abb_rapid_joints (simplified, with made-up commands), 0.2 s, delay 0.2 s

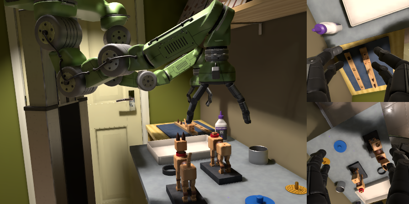R joints 4 21 77 15 118 150 -74, 597 -231 271, 0 0 -100, -99 -14 0, 126, tips 18 -74 147, 18 74 147, -18 74 147, -18 -74 147. L joints 39 -15 80 53 105 165 82, 402 454 189, 0 -1 -100, -96 -27 0, 64, tips 18 40 147, 18 -40 147, -18 -39 146, -18 40 147. Torso joints 680. Base. Camera 710 -972 436, -36 92 -16, 93 36 -5
T_ROB_R: MoveAbsJ [3.8,21.5,77.3,14.8,118.1,150.1,-74.0], v10, fine, tool0;
T_ROB_R: g_MoveTo 126.1;
T_ROB_R: Set_thumb [18.4,-73.8,146.7];
T_ROB_R: Set_index [18.4,73.7,146.7];
T_ROB_R: Set_middle [-18.4,73.7,146.7];
T_ROB_R: Set_ring [-18.4,-73.7,146.7];
T_ROB_L: MoveAbsJ [39.0,-14.6,79.7,53.0,105.1,165.2,81.7], v10, fine, tool0;
T_ROB_L: g_MoveTo 63.6;
T_ROB_L: Set_thumb [18.4,40.0,146.7];
T_ROB_L: Set_index [18.4,-39.6,146.6];
T_ROB_L: Set_middle [-18.4,-39.5,146.4];
T_ROB_L: Set_ring [-18.4,39.5,146.7];
Set_torso [679.8];
Set_base [0.0,0.0,0.0];

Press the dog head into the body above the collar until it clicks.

T_ROB_R: MoveAbsJ [3.8,21.5,77.2,14.8,118.0,150.1,-73.9], v10, fine, tool0;
T_ROB_L: MoveAbsJ [50.1,-8.6,59.0,66.6,110.0,159.3,92.6], v500, fine, tool0;
T_ROB_L: g_MoveTo 64.1;
T_ROB_L: Set_thumb [18.4,40.2,146.7];
T_ROB_L: Set_index [18.4,-39.8,146.7];
T_ROB_L: Set_middle [-18.4,-39.6,146.5];
T_ROB_L: Set_ring [-18.4,39.9,146.7];
Set_base [0.1,-0.1,0.0];
